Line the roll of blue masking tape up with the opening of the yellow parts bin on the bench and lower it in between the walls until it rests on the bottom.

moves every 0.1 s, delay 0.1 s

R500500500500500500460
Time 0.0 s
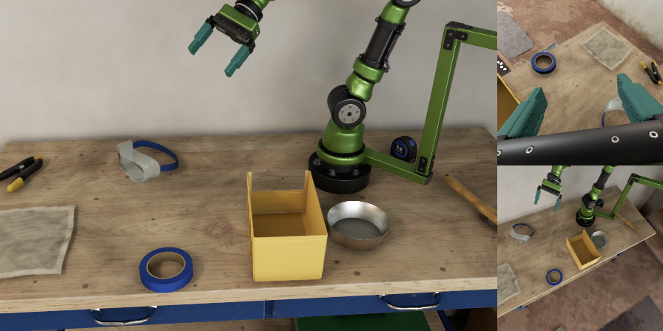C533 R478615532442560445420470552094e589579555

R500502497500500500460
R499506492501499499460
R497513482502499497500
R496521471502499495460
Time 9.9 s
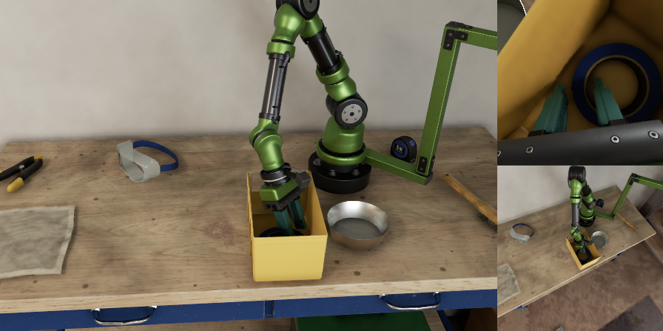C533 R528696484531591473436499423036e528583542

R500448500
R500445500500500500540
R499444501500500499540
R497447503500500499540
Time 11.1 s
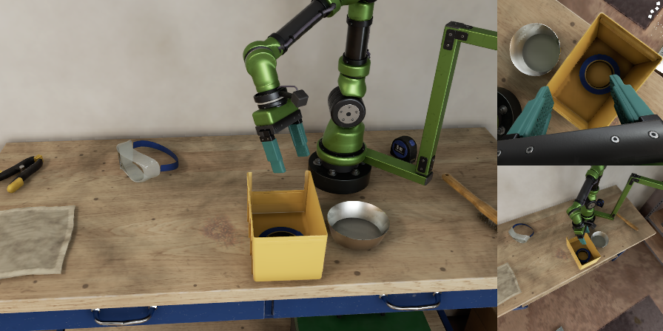C533 R524653487531591473436499423087e564574548

hold
hold
hold
hold
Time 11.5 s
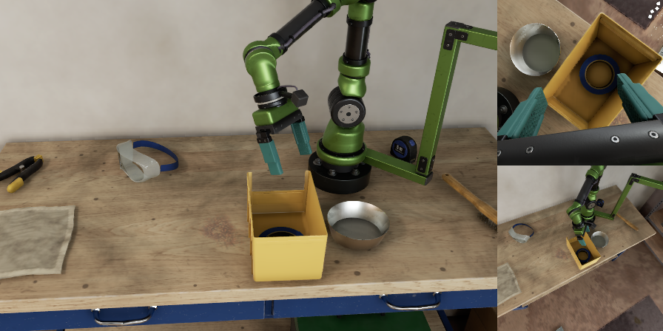C533 R524653487531591473436499423094e564574548

hold
hold
hold
hold
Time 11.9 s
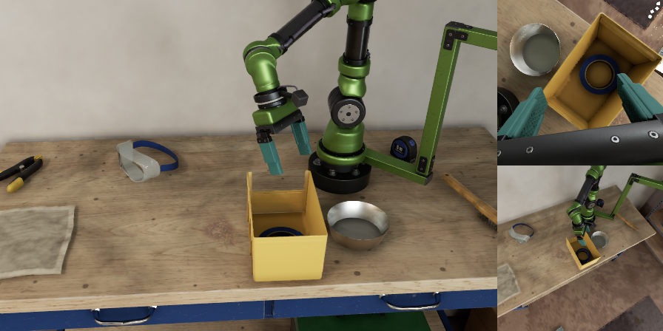C533 R524653487531591473436499423094e564574548

done
